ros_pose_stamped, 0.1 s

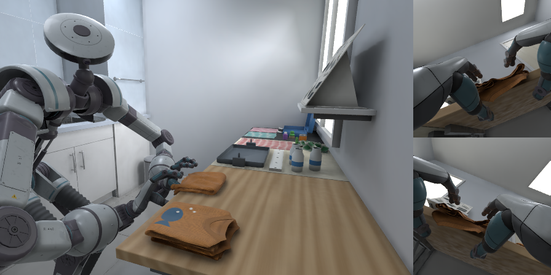R 589 -91 -5, 100 7 0, 0 2 100, 104, tips 21 -4 153, 30 120 155, 6 120 155. L 612 35 -6, 90 -43 0, 0 1 -100, 104, tips 21 4 153, 30 -120 155, 6 -120 154. Base. Camera 816 -886 358, -15 97 -19, 99 15 1
right_pose: {position: {x: 0.5886, y: -0.0910, z: -0.0051}, orientation: {x: 0.479, y: 0.522, z: 0.512, w: 0.486}}
right_gripper: {position: 0.1036}
right_thumb: {thumb_x: 0.0214, thumb_y: -0.0042, thumb_z: 0.1531}
right_index: {index_x: 0.0297, index_y: 0.1198, index_z: 0.1547}
right_middle: {middle_x: 0.0058, middle_y: 0.1197, middle_z: 0.1548}
left_pose: {position: {x: 0.6117, y: 0.0352, z: -0.0065}, orientation: {x: -0.377, y: 0.600, z: -0.596, w: 0.379}}
left_gripper: {position: 0.1040}
left_thumb: {thumb_x: 0.0210, thumb_y: 0.0041, thumb_z: 0.1533}
left_index: {index_x: 0.0299, index_y: -0.1203, index_z: 0.1547}
left_middle: {middle_x: 0.0057, middle_y: -0.1203, middle_z: 0.1545}
base: {forward: 0.0000, left: 0.0000, turn_left: 0.000}

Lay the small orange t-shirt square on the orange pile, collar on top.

right_pose: {position: {x: 0.5914, y: -0.0911, z: 0.0029}, orientation: {x: 0.480, y: 0.523, z: 0.511, w: 0.485}}
right_gripper: {position: 0.1037}
right_thumb: {thumb_x: 0.0214, thumb_y: -0.0047, thumb_z: 0.1531}
right_index: {index_x: 0.0296, index_y: 0.1199, index_z: 0.1547}
right_middle: {middle_x: 0.0059, middle_y: 0.1198, middle_z: 0.1549}
left_pose: {position: {x: 0.6146, y: 0.0351, z: 0.0025}, orientation: {x: -0.378, y: 0.600, z: -0.595, w: 0.379}}
left_gripper: {position: 0.1039}
left_index: {index_x: 0.0298, index_y: -0.1206, index_z: 0.1547}
left_middle: {middle_x: 0.0058, middle_y: -0.1205, middle_z: 0.1545}
base: {forward: 0.0000, left: -0.0001, turn_left: 0.000}
